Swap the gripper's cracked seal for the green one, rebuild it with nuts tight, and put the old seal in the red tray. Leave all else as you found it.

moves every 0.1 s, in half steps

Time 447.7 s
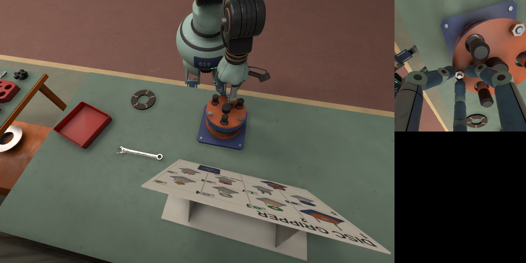C561 R525623347500600499423500436019t500483646i515509646m485508647e515508416

R500500500500396500500
R500500500500396500500
R500500500500396500500
R503500499500396500500i503499501
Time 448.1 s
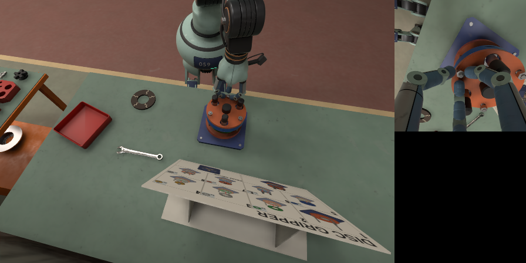C561 R525623348500600499490499401017t500483646i514508646m485507646e515507417

R503500499500394500500m500502500
R501502498502394501500m499503501
R498502499502396501500
R500500500500398500500
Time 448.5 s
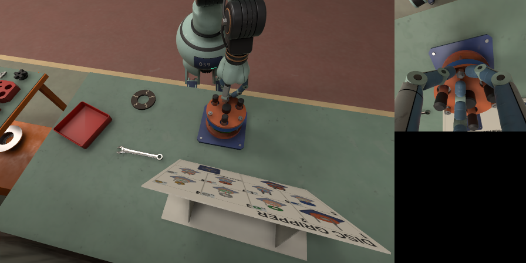C561 R525623347500600499563499423019t500483646i515508647m485509647e515508416

R500500500500396500500
R500500500500394500500
R500500500500396500500
R500500500500398500500
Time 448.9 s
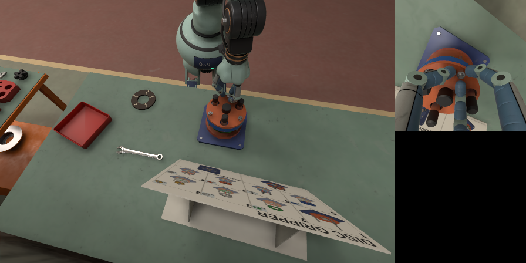C561 R525623347500600499600500490019t500483646i515508647m485509647e515508416

R500500500500398500500
R502500501500396500500m500501500
R504500499500394500500
R503500499500394500500m499502500
